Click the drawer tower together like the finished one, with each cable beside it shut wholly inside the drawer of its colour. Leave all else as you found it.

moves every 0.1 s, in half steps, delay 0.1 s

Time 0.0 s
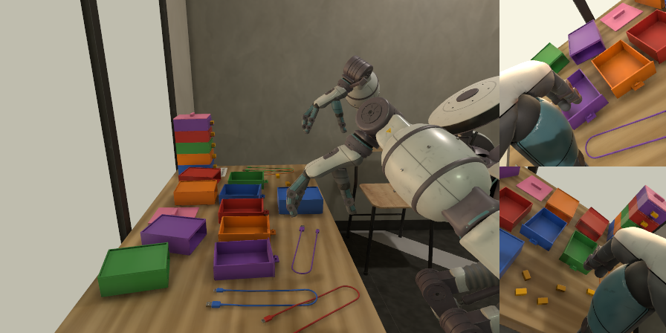C518 R574564572499600501400499509119t521486652i530630654m506630655e648569655 L544587439500600500600500491119t522514652i530370654m506370654e609582339

hold
R500498500 L500498500
R500492500e494500498 L500492500e497502503
R503484499e489498496 L502482501e494500506
R503476499e491490497 L502476501e493494508
R502470501e493482496 L503470499e498486506
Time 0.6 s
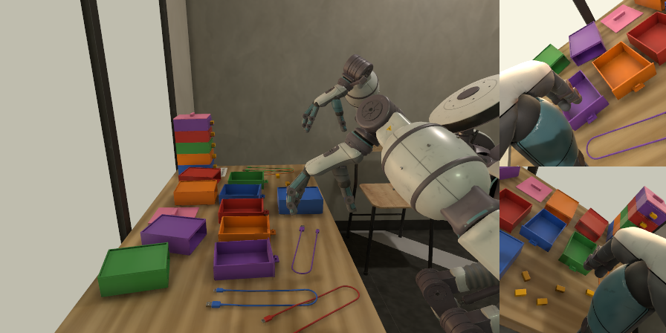C518 R574563572499600501400499509119t521486652i530630654m506630655e647569655 L544585439500600500600500491119t522514652i530370654m506370654e608582340

R502464501e496474494 L502464501e500478506
R503456499e497466495 L500456500e502468507
R501452498e500460494 L500452500499500502500e502464507
R500446500e494460492 L501446498e499464510
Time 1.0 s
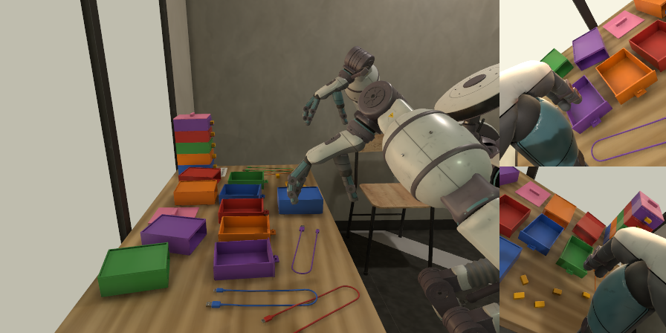C518 R574555572499600501400499509119t521486652i530630654m506630655e646564654 L544577439500600500600500491119t522514652i530370654m506370654e608577341

R500444500e492462491 L502444501e496464511
R500450500499500502500e498462493 L499450502e499464508
R500462500e505464497 L500460500e504464506
R500460500e505462497 L501460498e505464504
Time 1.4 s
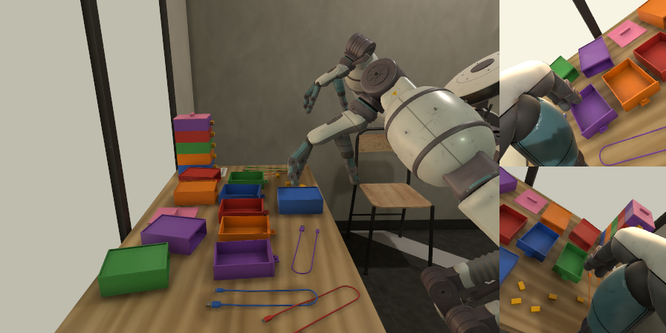C518 R574543572499600500400499509119t521486652i530630654m506630655e645555652 L544566439499600500600501491119t522514652i530370654m506370654e608569343

R500462500e501464496 L500462500e505466504
R500460500e501464496 L500462500e503466505
R500462500e501464496 L500462500e503468505
R500462500e499464496 L500462500e503468505
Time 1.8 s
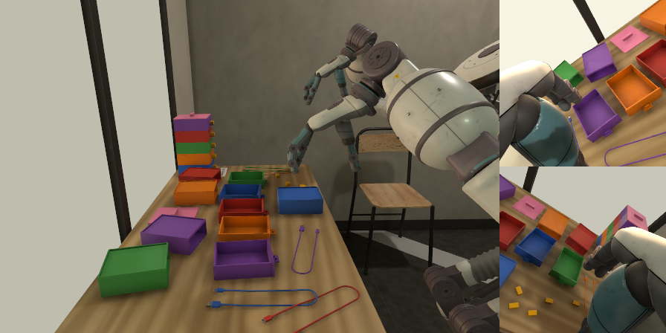C518 R575535572499600500400499509119t521486652i530630654m506630655e646548652 L544558439499600500600501491119t522514652i530370654m506370654e609562344

R500462500e501464496 L500462500e503466505
R500466500e501466496 L498464499e503468505
R500466500e501466496 L500466500e503468505
R498462499e501464496 L500462500e503466505
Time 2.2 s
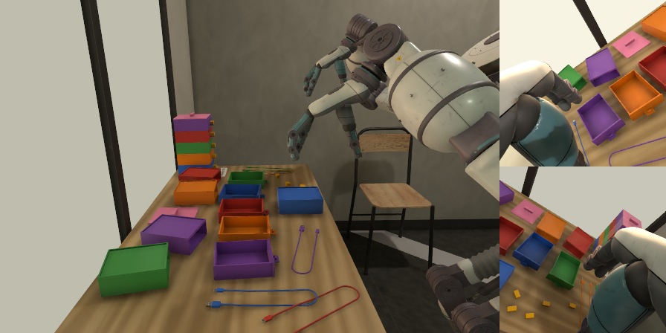C518 R575527572499600500400499509119t521486652i530630654m506630655e646541651 L544550439499600500600501491119t522514652i530370654m506370654e609555345

R500460500e501462496 L500460500e503464505
R500456500e499460496 L500458500e503462505
R500454500e499458496 L499454502e500462506
R499456502e499458496 L499454502e500462506
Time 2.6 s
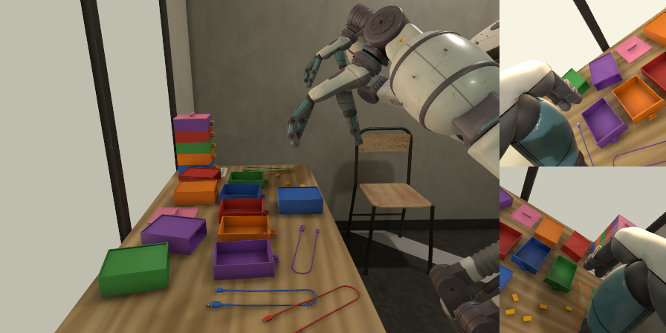C518 R574519572499600500400499509119t521486652i530630654m506630655e646533650 L544541439499600500600501491119t522514652i530370654m506370654e610548346

R499456502e501458496 L498456499e500462506
R498458499e499460496 L498458499e501464504
R500458500e497462495 L500460500e500466506
R500456500502500501500e497460495 L500456500e500464506
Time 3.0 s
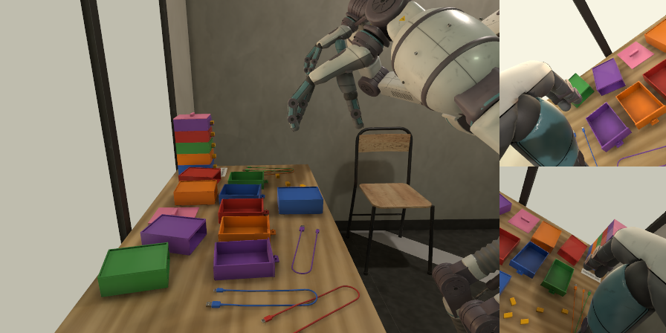C518 R574509572499600500400499509119t521486652i530630654m506630655e647524649 L544532439499600500600501491119t522514652i530370654m506370654e610540347

R500454500e499456496 L500452500e501460504
R501456498e501460496 L500456500e501462504
R500460500e501464496 L500462500e501466504
R500462500e501466498 L500462500e501468504
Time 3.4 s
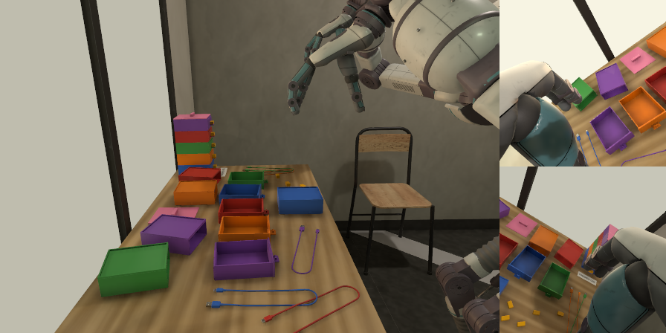C518 R574500572499600501400498509119t521486652i530630654m506630655e646516648 L544523439499600500600501491119t522514652i530370654m506370654e610532348

R500460500e501464496 L500460500e501466504
R500460500e501464496 L500460500e501466504
R500462500e503466497 L500462500e503468505
R500460500e505462497 L500458500e503464503
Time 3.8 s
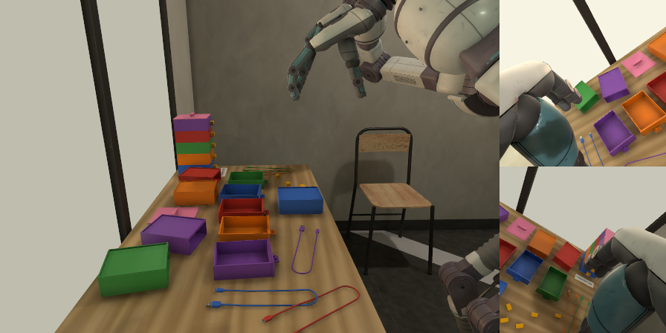C518 R574492572499600501400499509119t521486652i530630654m506630655e646508647 L544515439499600500600501491119t522514652i530370654m506370654e610525349

R500460500e507460498 L500460500e505462504
R500456500e505456497 L502456501e504460506
R500452500e506454496 L502452501e504458506
R501452498e508452496 L500452500e507456504
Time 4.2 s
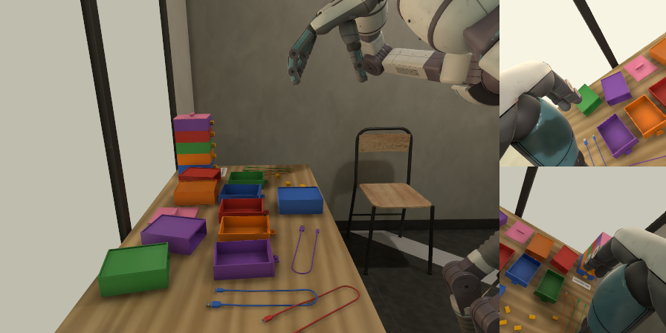C518 R574483572499600501400498509119t521486652i530630654m506630655e647500647 L544506439499600500600501491119t522514652i530370654m506370654e611517350

R500458500e511454497 L500460500e509458505
R500464500e515456499 L498464499e512460502
R499472502e517462499 L498472499e514466503
R497480501e511472499 L500480500e509478505
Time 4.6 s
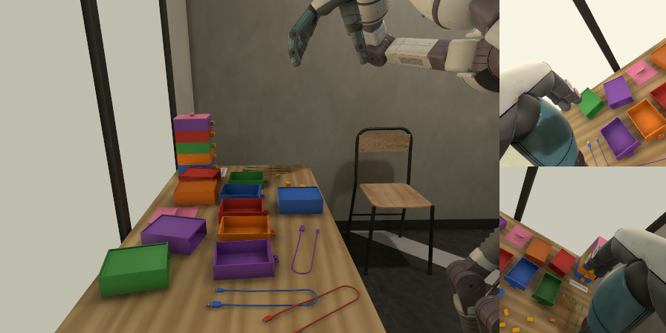C518 R574474572499600501400498509119t521486652i530630654m506630655e649490646 L544497439499600500600501491119t522514652i530370654m506370654e612508351

R498486499e503484497 L500486500e505490504
R496498499499500497500 L498498499501500498500e497502508
R496498499 L496498501e496504507
hold
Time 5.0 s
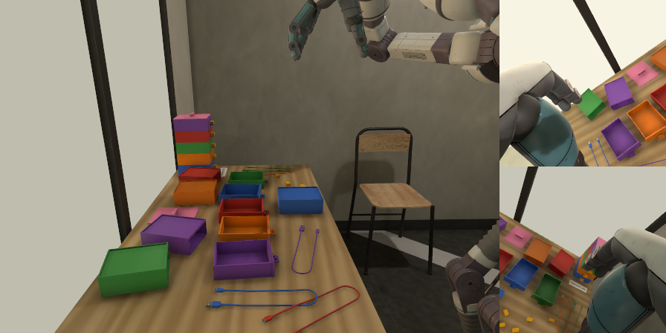C518 R574471572499600501400499509119t521486652i530630654m506630655e651486646 L544494439499600500600501491119t522514652i530370654m506370654e614506352

hold
hold
hold
B502500500
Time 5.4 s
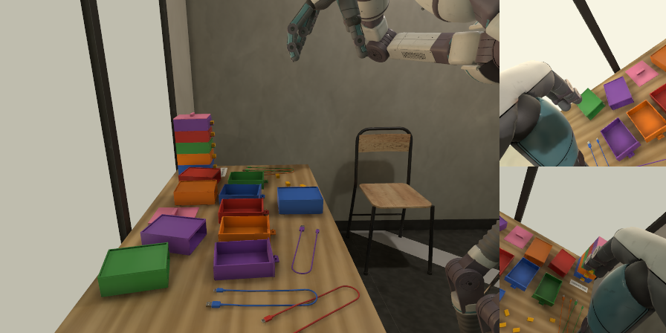C518 R574472572500600500400500509119t521486652i530630654m506630655e650486646 L543494439500600501600500491119t522514652i530370654m506370654e613506353

B510500501
B522501504
B536502506
B548502507
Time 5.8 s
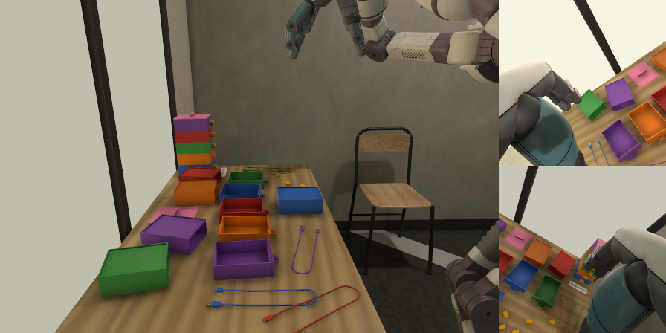C518 R571471571499600500400499509119t521486652i530630654m506630655e646486646 L541493438499600500600501492119t522514652i530370654m506370654e610506352

B557502508
B563503510
B565503510
B565503510
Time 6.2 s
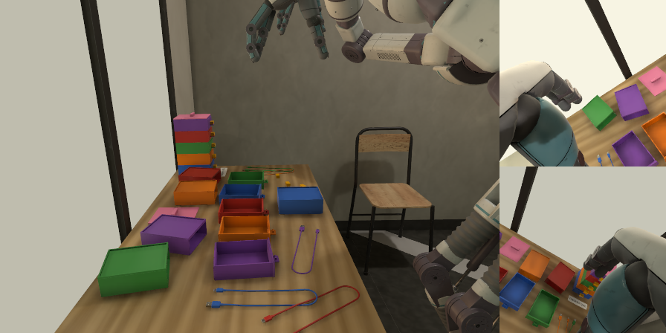C518 R545472569500600500400500507119t521486652i530630654m506630655e619486645 L518495435500600500600500494119t522514652i530370654m506370654e591506351

B562503509
B556502509
R502498501 B546502507
B535501506
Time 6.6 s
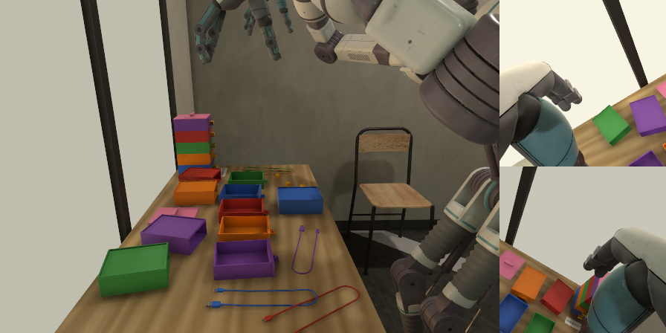C518 R516472565500600500400500504119t521486652i530630654m506630655e589486643 L493495431500600501600500497119t522514652i530370654m506370654e568506349

B522501503
B509500502
hold
hold
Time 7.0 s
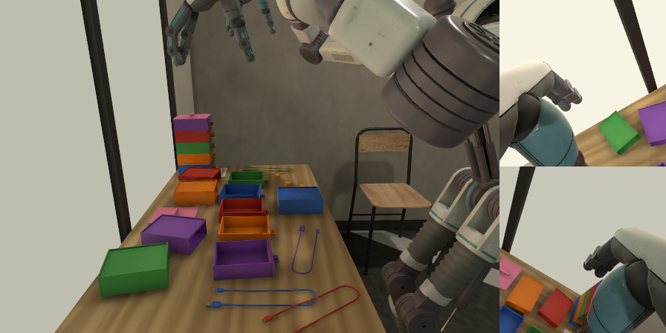C518 R503472563500600500400500503119t521486652i530630654m506630655e576486642 L482495429500600501600500498119t522514652i530370654m506370654e559506348

hold
hold
hold
hold
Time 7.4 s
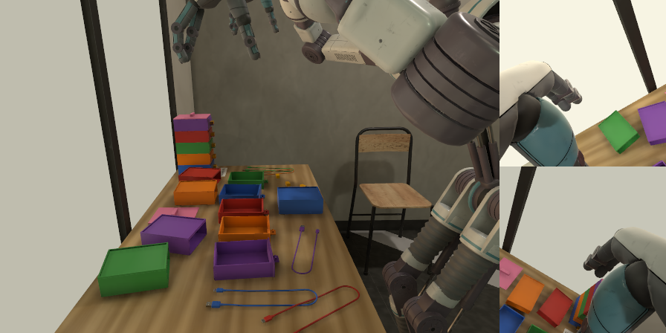C518 R506471564499600500400499503119t521486652i530630654m506630655e577486643 L485494429499600501600501498119t522514652i530370654m506370654e560506347

hold
hold
hold
hold
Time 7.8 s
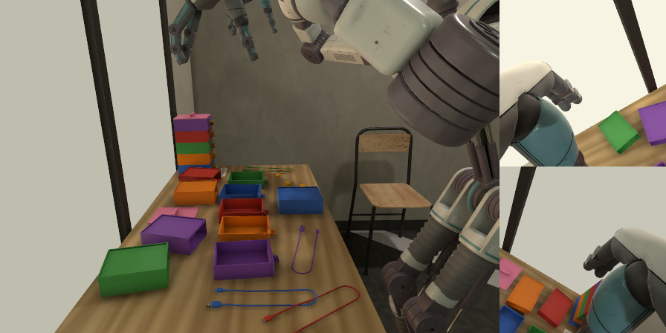C518 R505471563500600500400500503119t521486652i530630654m506630655e577486643 L484494429500600501600500498119t522514652i530370654m506370654e560506347

Lm500501500
Li498500500m500518500
Li495500500m500549485
Li493500499m502566457
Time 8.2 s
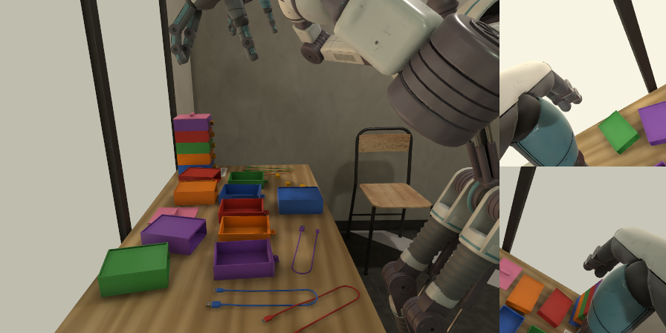C518 R505472563500600500400500503119t521486652i530630654m506630655e577486643 L484494429500600501600500498119t522514652i529370654m506375655e560506347

Li494500499m503553443
Lm503525456
hold
Lm500501494
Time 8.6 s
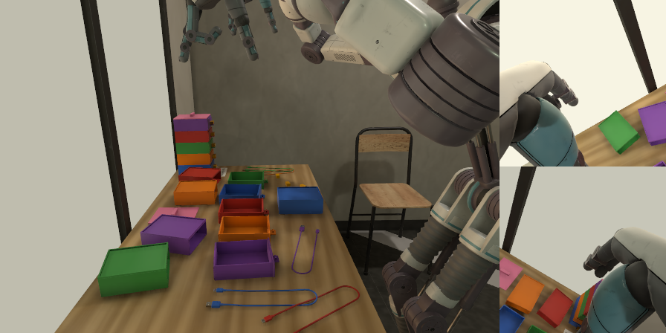C518 R505471563499600500400499503119t521486652i530630654m506630655e577486643 L484494429499600501600501498086t522514652i522371653m508444599e560506347

hold
hold
Ri499500500m500498500
Ri497500500m500476498
Ri494500500m500446482
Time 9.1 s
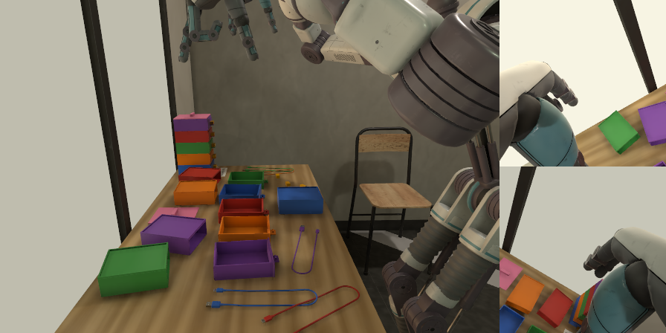C518 R505471563499600500400499503119t521486652i529630654m506628654e577486643 L484494429500600501600500498085t522514652i522371653m508445593e560506347

Ri493500499m502434454
Rm503452449
Rm502479464
Rm501495485
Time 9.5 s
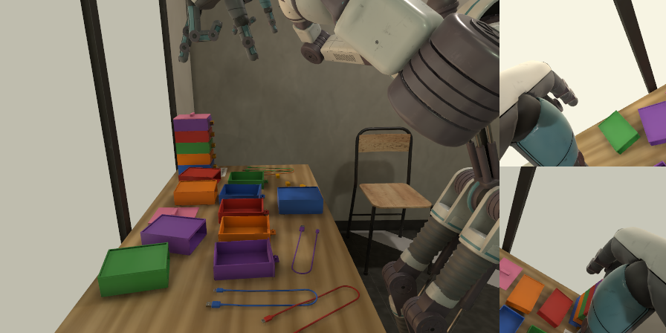C518 R505471563500600500400499503085t521486652i522626654m508557606e577486643 L484494429500600501600500498085t522514652i522371653m508445593e560506347

Rm500498492
Rm500500494
hold
hold
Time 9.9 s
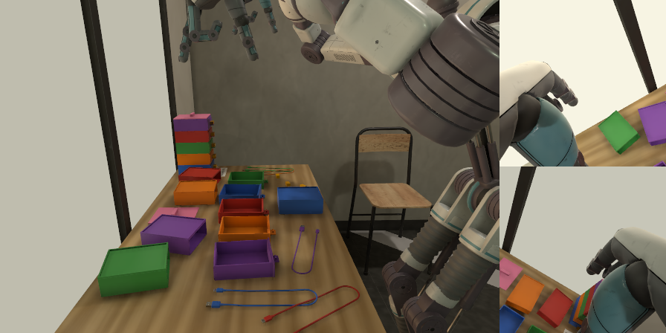C518 R505471563499600500400499503083t521486652i522626654m508554594e577486643 L484494429500600501600500498085t522514652i522371653m508445593e560506347

R501502498498500499500
R499506496497498497500
R499510491495498496500
R497514489495496496500
R498518487494496494500
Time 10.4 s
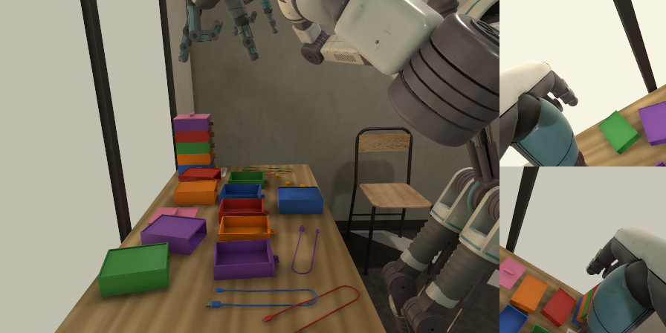C518 R505473562501600498400501502083t521486652i522626654m508555593e577487642 L484494429500600501600501498085t522514652i522371653m508445593e560506347

R499522485490496492500
R498524480486494491500
R499526478487494489500
R499528477485494487500
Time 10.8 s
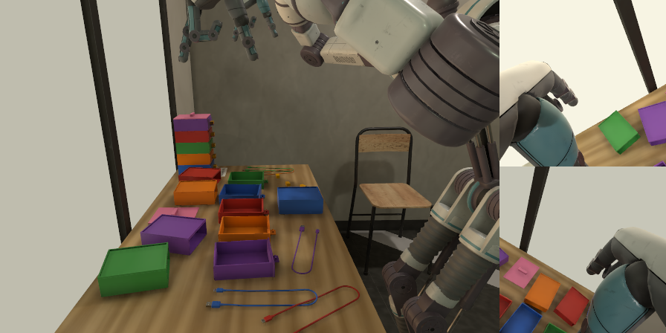C518 R505477559506599492400506498083t521486652i522626654m508555593e576490642 L484494429500600501600500498085t522514652i522371653m508445593e560506347

R501532473482494485500
R501534471480494485500
R502534467478494484500
R505532466476494484500
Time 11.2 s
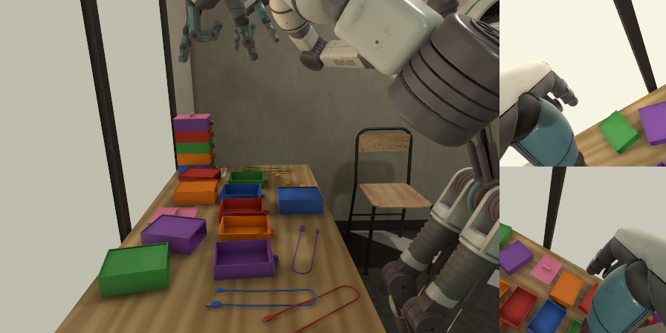C518 R506483553517597481402516492083t521486652i522626654m508555593e575494642 L484494429500600501600500498085t522514652i522371653m508445593e560506347

R505534466475494481500
R506534464473494480500
R506532462470494477500
R508530463468496477500
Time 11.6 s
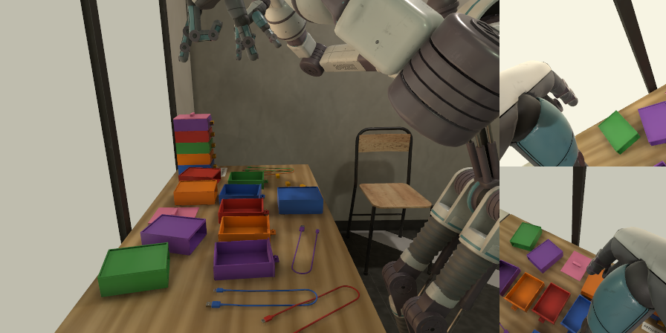C518 R507490544530589465405526484083t521486652i522626654m508555593e575501641 L484494429499600501600501498085t522514652i522371653m508445593e560506347

R508528465466496474500
R509526465466498474500
R509522467463500471500
R506518468461500470500
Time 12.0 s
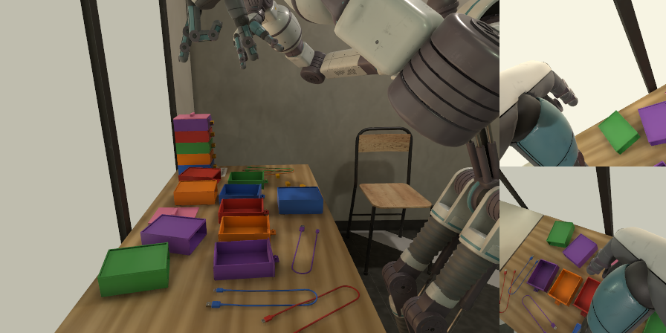C518 R510495536547571448411538473083t521486652i522625654m508555593e576510641 L484494429500600501600501498085t522514652i522371653m508445593e560506347

R503516472460502468500
R500512475460504468500
R498508480459504465500
R494506487459506463500
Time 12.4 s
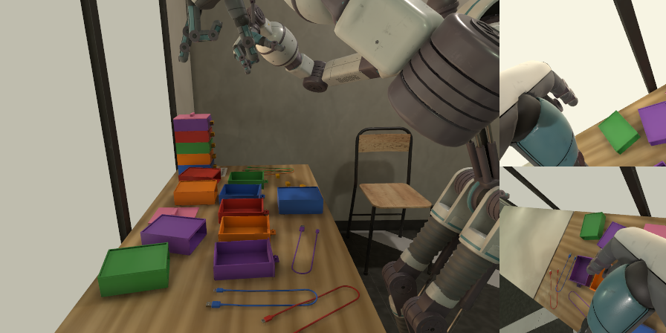C518 R511497529559542431421548462083t521486652i522625654m508555593e578520640 L484494429500600501600501498085t522514652i522371653m508445593e560506347

R487506494458508461500
R482506498457510458500
R474504502454512455500
R464496501448516447500e528558492
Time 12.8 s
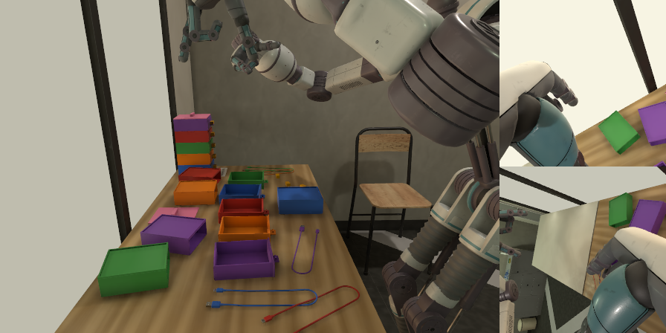C518 R509496526561503421433555450083t521486652i522625654m508555593e582531639 L484494429499600501600501498085t522514652i522371653m508445593e560506347

R451484494444520439500e525544496
R442472483446522434500e515524499
R437468475451522431500e504508499
R431476473458520429500e500498500
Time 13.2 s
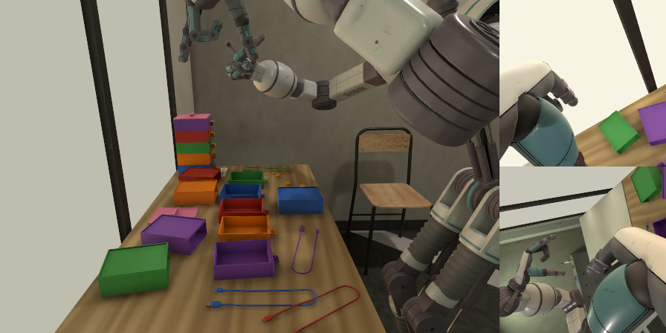C518 R499491525541451423449558436083t521486652i522625654m508555593e586540638 L484494429500600500600500498085t522514652i522371653m508445593e560506347

R425494477461520426500e497494501
R422514482464522423500e497492501
R420538486468522420500e499494504
R423558491470522418500e497490503
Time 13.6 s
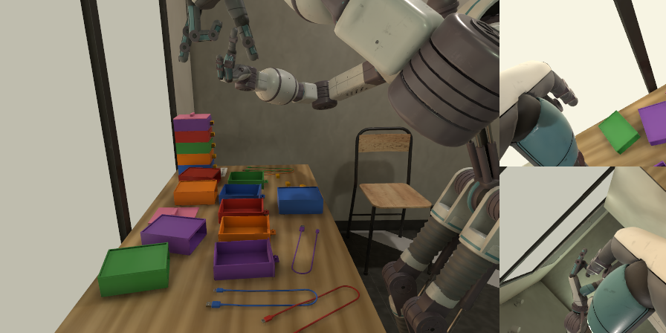C518 R481487521496420440471559424083t521486652i522625654m508555593e585540638 L484494429500600500600500498085t522514652i522371653m508445593e560506347

R429586493473520415500e499490504
R436606496476522414500e497490501
R446618497478522413500e495488503
R456624498480522413500
